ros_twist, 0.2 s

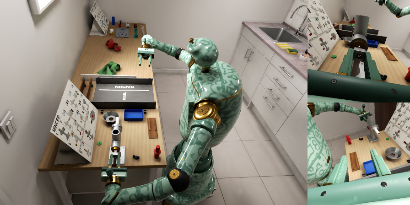R 426 -242 1122, -5 94 -34, 100 5 0, 50. L 489 360 939, 18 -98 -1, -98 -17 -9, 23. Base. Camera 318 942 1811, 1 -76 -65, -99 -9 8

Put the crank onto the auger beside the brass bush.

right_twist: {linear: {x: 0.000, y: 0.000, z: 0.000}, angular: {x: 0.00, y: 0.00, z: 0.00}}
right_gripper: {position: 0.050}
left_twist: {linear: {x: 0.005, y: -0.006, z: 0.003}, angular: {x: -0.02, y: 0.00, z: 0.02}}
left_gripper: {position: 0.000}
cmd_vel: {linear: {x: 0.000, y: 0.000}, angular: {z: 0.00}}
